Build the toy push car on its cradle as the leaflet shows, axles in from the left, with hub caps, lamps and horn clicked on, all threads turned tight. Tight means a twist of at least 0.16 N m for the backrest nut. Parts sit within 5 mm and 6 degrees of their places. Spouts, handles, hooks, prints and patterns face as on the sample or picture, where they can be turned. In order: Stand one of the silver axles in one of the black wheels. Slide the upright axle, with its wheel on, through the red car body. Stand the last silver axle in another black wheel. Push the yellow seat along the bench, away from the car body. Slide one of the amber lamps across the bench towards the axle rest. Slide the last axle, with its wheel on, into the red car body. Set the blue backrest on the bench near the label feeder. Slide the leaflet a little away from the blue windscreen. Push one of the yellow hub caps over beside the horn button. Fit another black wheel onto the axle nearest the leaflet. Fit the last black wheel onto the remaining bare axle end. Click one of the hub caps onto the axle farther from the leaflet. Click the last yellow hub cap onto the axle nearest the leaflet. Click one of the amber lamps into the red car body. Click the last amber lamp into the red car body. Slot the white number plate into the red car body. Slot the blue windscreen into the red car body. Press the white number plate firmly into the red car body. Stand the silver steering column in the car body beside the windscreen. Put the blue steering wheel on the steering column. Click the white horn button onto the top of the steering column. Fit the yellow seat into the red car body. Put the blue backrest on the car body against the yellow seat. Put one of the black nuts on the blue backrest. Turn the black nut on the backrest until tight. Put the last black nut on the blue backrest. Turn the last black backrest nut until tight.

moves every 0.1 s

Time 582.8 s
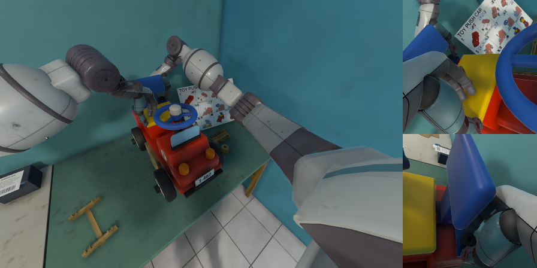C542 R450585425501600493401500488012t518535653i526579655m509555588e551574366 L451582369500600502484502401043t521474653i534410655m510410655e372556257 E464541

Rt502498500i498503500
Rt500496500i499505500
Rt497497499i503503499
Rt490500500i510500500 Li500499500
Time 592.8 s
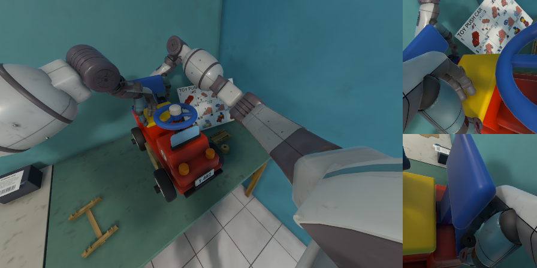C542 R450585425501600493401500488016t521532653i523583655m509555588e551574366 L451582369500600502484502401043t521474653i533410654m510410654e372556257 E464541

Rt490500500i510500500
Rt484506500i516495500
Rt483510500i516491500
Rt490510499i510490499
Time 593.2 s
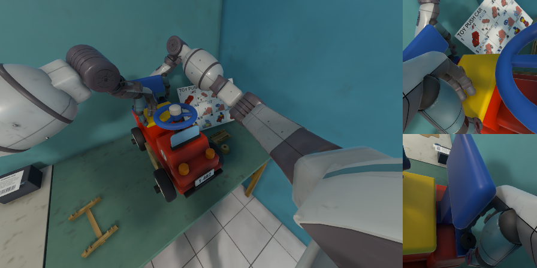C542 R450585425501600493401500488012t506535654i539580655m509555588e551574366 L451582369500600502484502401043t521474653i533410654m509410654e372556257 E464541

Rt500511499i501489498 Li501500500
Rt508513499i494488497 Lm500499501
Rt510512499i492487497
Rt511507500i494491498
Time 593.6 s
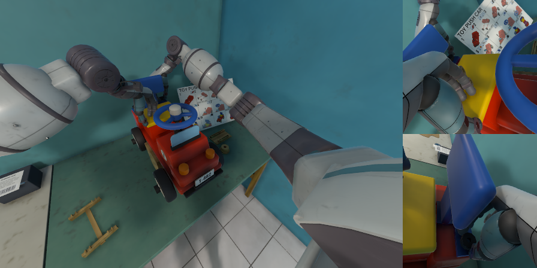C542 R450584425501600493401500488000t505543653i540572655m509555588e551574366 L451582369500600502484502401043t521474653i534410654m510410654e372556257 E464541

Ri494492497 Lm499498501
Rt512506499i493492497
Rt513506498i492492496
Rt514507497i492492496 Lm499499501
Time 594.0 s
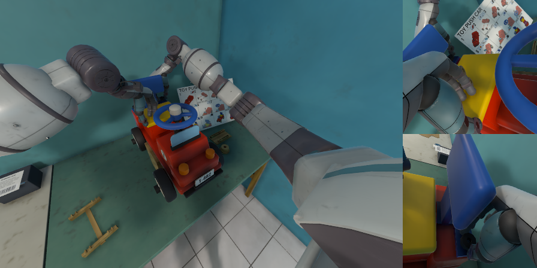C542 R450584425501600493401500488005t508540654i536575656m509555588e551574367 L451582369500600502484502401044t521474653i534410654m509410654e372556257 E464541

Rt514509497i492491496 Li500501501
Rt514511497i493490496
Rt513512496i495489496
Rt510513496i497488496 Lm500499501
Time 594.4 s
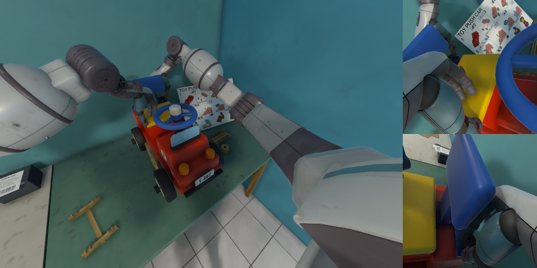C542 R450585425501600493401500488012t519535654i526579655m509555588e551574366 L451582369500600502484502401043t521474653i534411655m508410654e372556257 E464541

Rt503498499i498502500
Rt500496500i499505500
Rt498496500i501505500
Rt493498500i507502500 Li500499500m501498501
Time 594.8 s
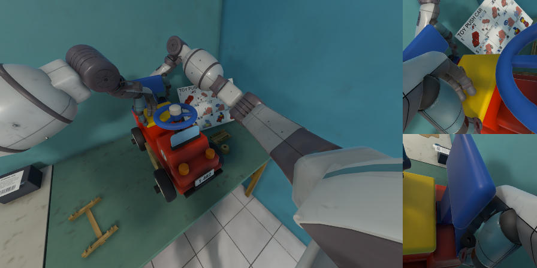C542 R450585425501600493401500488017t521532653i524583655m509555588e551574366 L451582369500600502485502401043t521474653i534411655m508410655e372556257 E464541

Rt486503500i513497500
Rt482508500i516492500 Lm501499501
Rt486511500i513490500
Rt495511499i505490499
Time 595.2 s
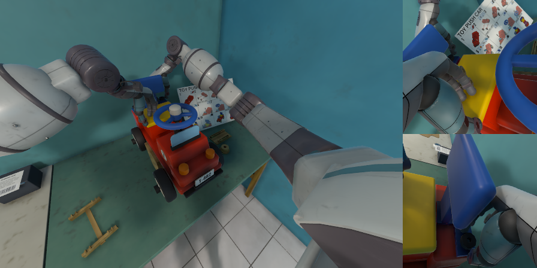C542 R450585425501600493401500488009t503537654i541578655m509555588e551574366 L451582369500600502485502401043t521474653i534410654m509410654e372556257 E464541

Rt505512499i497488498
Rt511513499i493487497
Rt511507500i493490497 Li499500501
Rt511506500i493491497
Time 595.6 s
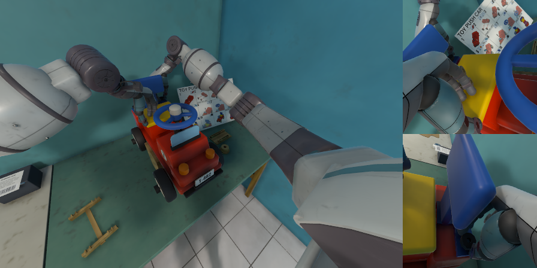C542 R450584425501600493401500488000t504544653i540572655m509555588e551574366 L451582369500600502484502401043t521474653i534410655m509410654e372556257 E464541

Rt512506499i493492496
Rt513506498i493492496
Rt514507498i493492496
Rt514508497i492491496 Li499499500
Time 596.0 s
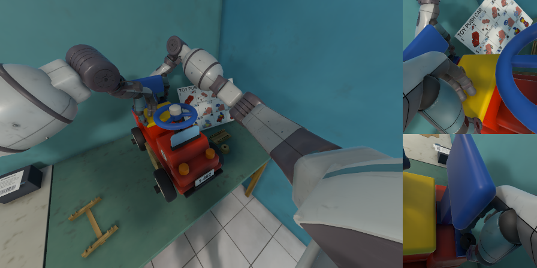C542 R450585425501600493401500488006t510539653i535576655m509555588e551574366 L451582369500600502484502401043t521474653i534411655m509410655e372556257 E464541

Rt513510497i492490496
Rt512511496i493489496
Rt511512497
Rt504499500i497501500 Li500499500
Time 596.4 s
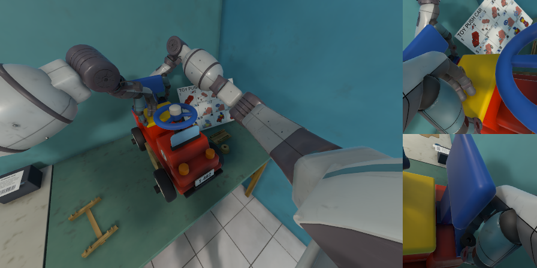C542 R450585425501600493401500488012t519535653i525579655m509555588e551574366 L451582369500600502484502401043t521474653i533410655m509410655e372556257 E464541

Rt502497500i499504500
Rt500496499i499505500
Rt496497499i504503500 Lm501498501
Rt489501500i511499500
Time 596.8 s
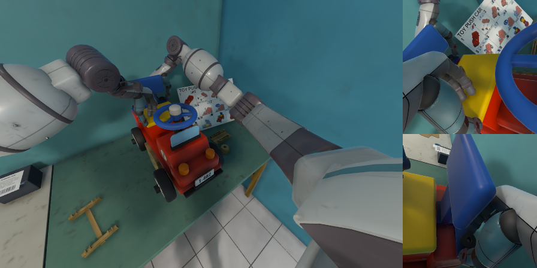C542 R450585425501600493401500488018t520531653i524584655m509555588e551574367 L451582369500600502484502401043t521474653i533410654m509410654e372556257 E464541

Rt483506500i516494500
Rt483510500i515491500
Rt491510500i508490500 Lm500499501
Rt502512500i500489499
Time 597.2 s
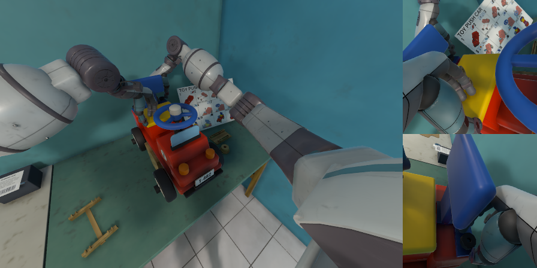C542 R450585425501600493401500488006t501539653i542576655m509555588e551574366 L451582369500600502484502401043t521474653i533410654m509410654e372556257 E464541

Rt510513499i494487497
Rt511512499i493488496 Li500499501
Rt511506500i493491497
Rt511506500i493492497
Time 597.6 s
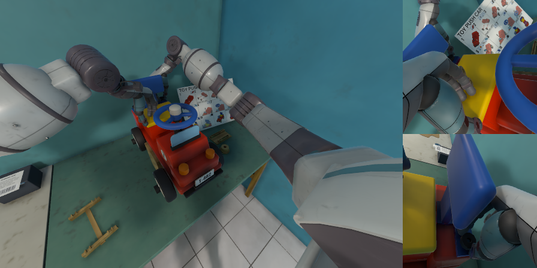C542 R450585425501600493401500488000t505544653i540572655m509555588e551574366 L451582369500600502484502401043t521474653i533410655m509410654e372556257 E464541

Rt513506499i493492497
Rt513507498i493492496
Rt514508497i492491496
Rt514509497i492491496 Lm500499501
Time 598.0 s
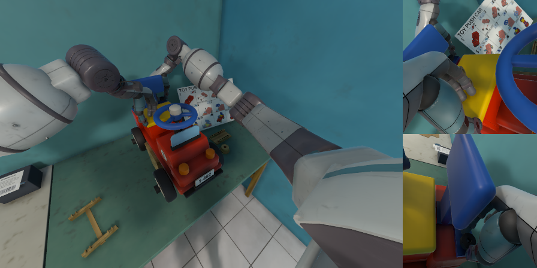C542 R450585425501600493401500488007t511538654i534577656m509555588e551574366 L451582369500600502484502401043t521474653i533410655m509410655e372556257 E464541

Rt513511496i493490496
Rt512512496i495489496
Ri497488496 Li501499501m499498501
Rt503498500i498503500 Li501499500
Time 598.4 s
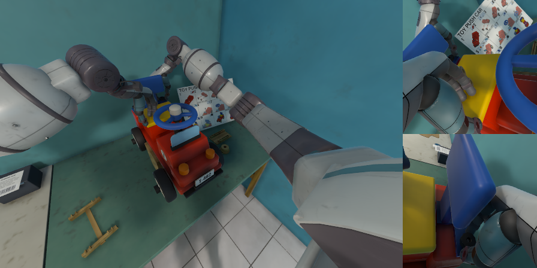C542 R450585425501600493401500488012t521535653i525579655m509555588e551574366 L451582369500600502484502401043t521474653i533411655m509410655e372556257 E464541

Rt501495500i499505500
Rt498496500i502505500
Rt492499500i508501500
Rt484504500i514496500
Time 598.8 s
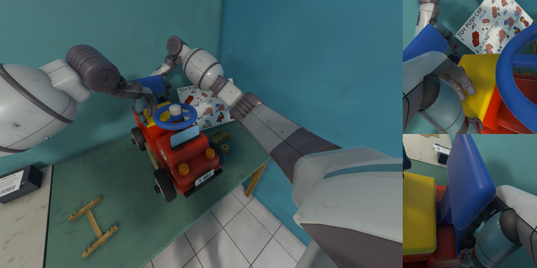C542 R450584425501600493401500488018t519531653i526584655m509555588e551574367 L451582369500600502485502401044t521474653i534410654m509410654e372556257 E464541

Rt482509500i516491500 Lm500499501
Rt487510500i511491500
Rt497511499i503490499
Rt507513499i496488498 Lm501499501
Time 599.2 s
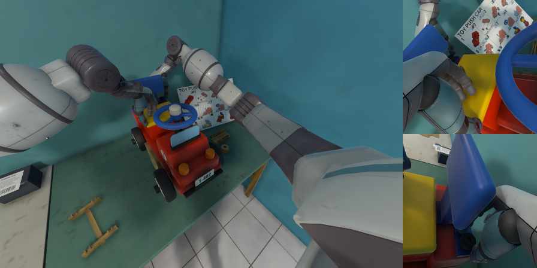C542 R450585425501600493401500488004t501540654i542574655m509555588e551574366 L451582369500600502485502401044t521474653i534410654m509410654e372556257 E464541

Rt511513498i493487496
Rt512506500i494491497
Ri494492497
Rt512506499i493492497
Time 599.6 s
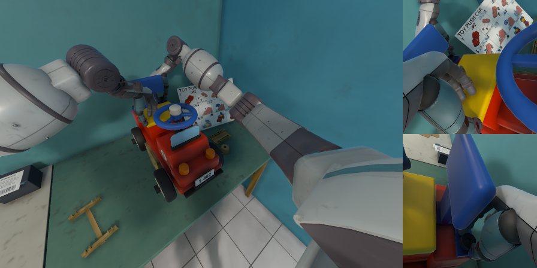C542 R450585425501600493401500488001t506542653i539573655m509555588e551574366 L451582369500600502485502401044t521474653i534410654m509410654e372556257 E464541

Rt512507498i492492496 Li499499501
Rt513507497i492492496
Rt514508497i492491496
Rt514510497i493490496
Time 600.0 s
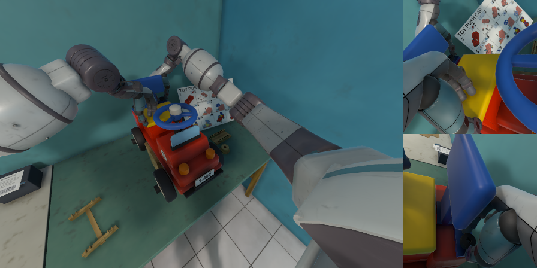C542 R450585425501600493401500488009t512537653i532577655m509555588e551574366 L451582369500600502484502401043t521474653i534410655m509410655e372556257 E464541

Rt513512497i494489497
Ri496488497
Rt504499499i497502500
Rt502496499i499504499
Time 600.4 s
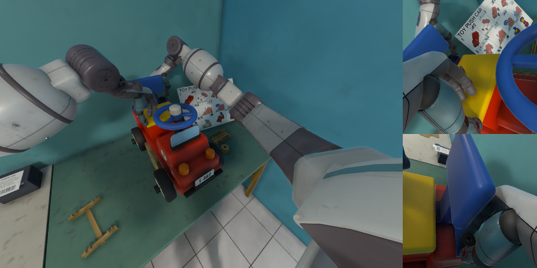C542 R450585425500600493401500488013t521534654i524580656m509555588e551574366 L451582369500600502484502401043t521474653i534410655m509410655e372556257 E464541

Rt500496499i501505499
Rt495498500i506503500
Rt487502500i512498500
Rt482507500i516493500
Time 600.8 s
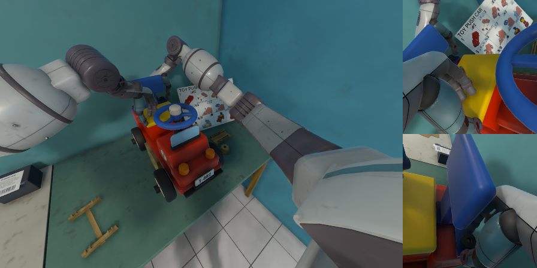C542 R450585425501600493401500488018t516531653i529584655m509555588e551574367 L451582369500600502484502401043t521474653i534410655m509410655e372556257 E464541

Rt484510500i514490500
Rt493511500i506490500
Rt503512500i498489499
Rt510513499i493487497 Li500499500
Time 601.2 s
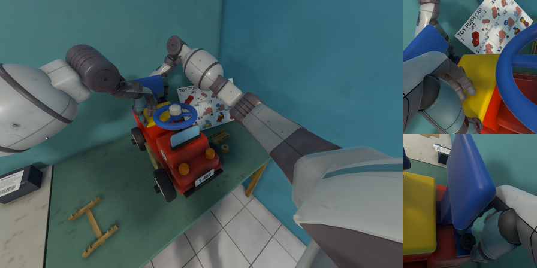C542 R450585425501600493401500488000t503543653i542572655m509555588e551574367 L451582369500600502484502401043t521474653i534410655m509410655e372556257 E464541

Rt512508500
Rt511506500i494491497 Lm500499500
Rt512505500i494492497
Rt512506498i493492496 Lm500500501
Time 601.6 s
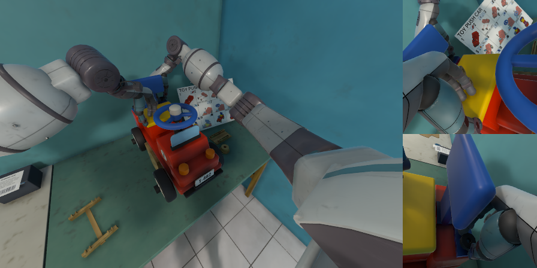C542 R450584425501600493401500488001t506542654i539573656m509555588e551574366 L451582369500600502484502401044t521474653i534410654m509410654e372556257 E464541

Rt513507498i492492496
Rt514508497i492492496
Rt514509497i492491496
Rt513511496i493490496
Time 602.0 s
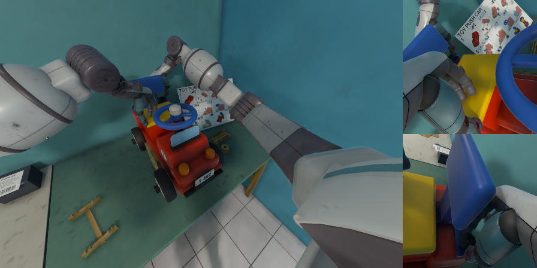C542 R450585425501600493401500488009t514537654i531578655m509555588e551574366 L451582369500600502484502401043t521474653i534410654m509410654e372556257 E464541

Rt512512496i495489496
Rt505499500i496501500
Rt502497500i498503500
Rt501496500i499505500
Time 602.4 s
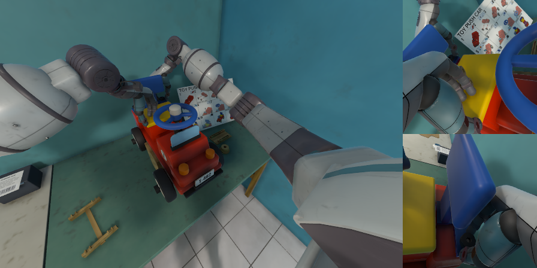C542 R450585425501600493401500488014t521533654i524581655m509555588e551574366 L451582369500600502484502401043t521474653i534410654m509410654e372556257 E464541

Rt498497500i503503500 Lm499499501
Rt490500500i509500500
Rt484505500i516495500
Rt482510500i516491500 Lm500499501
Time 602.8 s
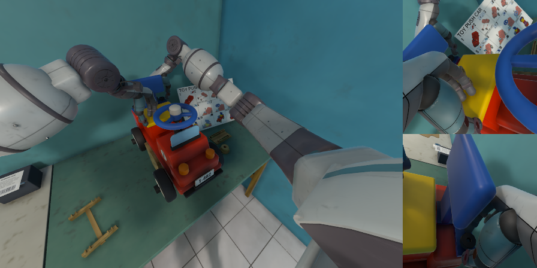C542 R450585425501600493401500488017t512532654i533582655m509555588e551574366 L451582369500600502484502401043t521474653i533410654m509410654e372556257 E464541

Rt489511499i510491499 Li500499501
Rt500512499i501490499
Rt509513499i495488498
Rt511512499i493487497
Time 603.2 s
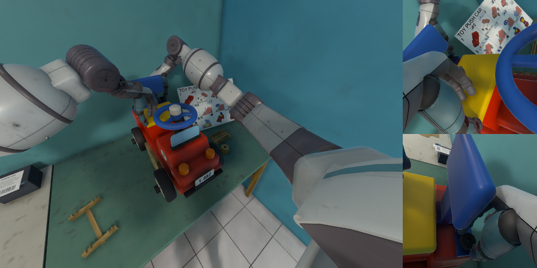C542 R450584425501600493401500488000t504544653i541572655m509555588e551574367 L451582369500600502484502401043t521474653i533410655m509410655e372556257 E464541

Rt511506500i494491497
Rt511506500i493492497
Rt512505499
Rt513506498i493492496
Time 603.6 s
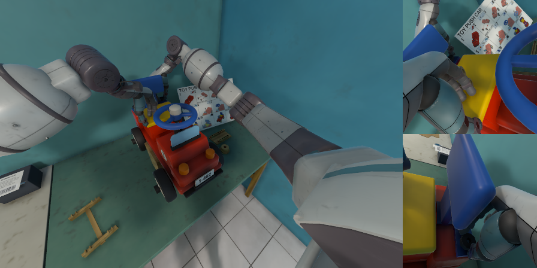C542 R450584425501600493401500488003t507541654i538574656m509555588e551574367 L451582369500600502484502401043t521474653i533410655m509410655e372556257 E464541

Rt513507497i492492496 Lm501500501
Rt514509497i491491496
Rt514510497i492490496 Li501498500
Rt512512496i494489496
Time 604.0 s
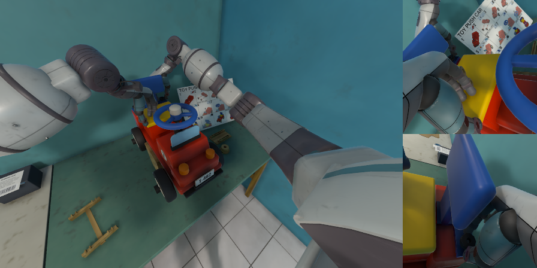C542 R450585425501600493401500488011t515535654i528578655m509555588e551574366 L451582369500600502484502401043t521474653i534410655m509410655e372556257 E464541

Rt511513496 Li500498500m500499500
Rt504499499i498502500
Rt501496500i499505500
Rt499496500i501505500 Lm500499501
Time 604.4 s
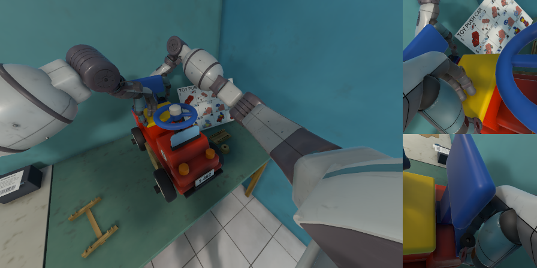C542 R450585425501600493401500488015t521533653i524581655m509555588e551574366 L451582369500600502484502401043t521474653i534410654m509410654e372556257 E464541

Rt493498500i507502500
Rt486503500i514497500 Li500499501
Rt482509500i517492500
Rt486511500i513490500
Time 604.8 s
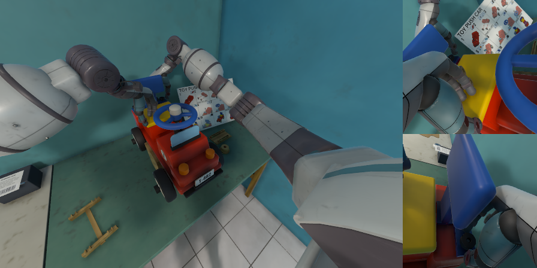C542 R450585425501600493401500488014t508533653i537581655m509555588e551574366 L451582369500600502484502401043t521474653i534410654m509410654e372556257 E464541

Rt495511499i504490499
Rt505512499i496489498
Rt511513499i493487497
Rt512507500i494491497
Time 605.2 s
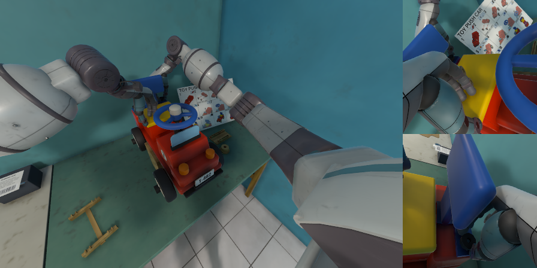C542 R450585425501600493401500488000t504544653i540572655m509555588e551574367 L451582369500600502484502401043t521474653i534410655m509410654e372556257 E464541

Rt511506500i494492497
Rt512506499
Rt512506498i493492496
Rt513507498i492492496
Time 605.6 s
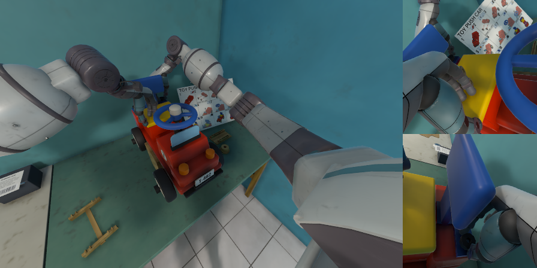C542 R450584425501600493401500488003t508541653i538574655m509555588e551573366 L451582369500600502484502401043t521474653i534410655m509410654e372556257 E464541

Rt514508497i492492496
Rt514509497i492491496
Rt513511497i493489497
Rt512512497
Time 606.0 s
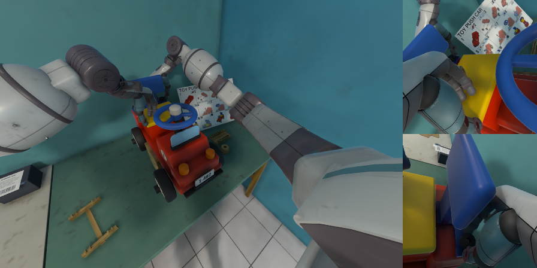C542 R450585425501600493401500488011t517535653i527579655m509555588e551574366 L451582369500600502484502401043t521474653i534410655m509410654e372556257 E464541

Rt504499500i496501500
Rt502497499i499504499
Rt501496499i500505499 Lm500499501
Rt496498500i504503500
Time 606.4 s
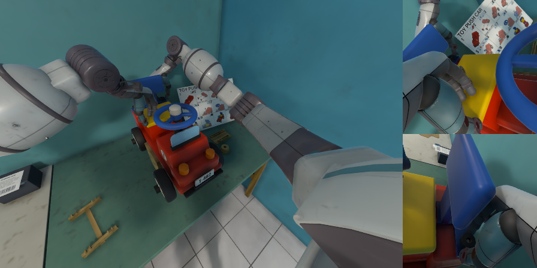C542 R450585425501600493401500488016t521532653i524583655m509555588e551574366 L451582369500600502484502401043t521474653i534410655m509410654e372556257 E464541

Rt489501500i511499500
Rt483506500i516494500
Rt484510500i516491500
Rt491510500i508490500
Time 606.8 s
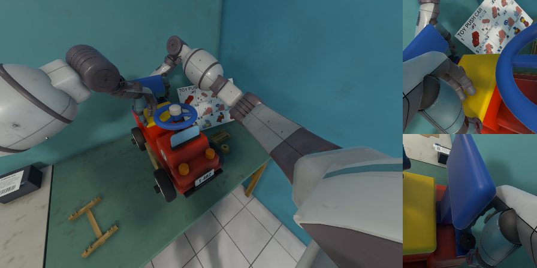C542 R450585425501600493401500488011t505535653i540579655m509555588e551574366 L451582369500600502484502401043t521474653i534410655m509410654e372556257 E464541

Rt502512500i500489499
Rt509513499i493487497
Rt511512499i493488497
Rt511506499i494492497
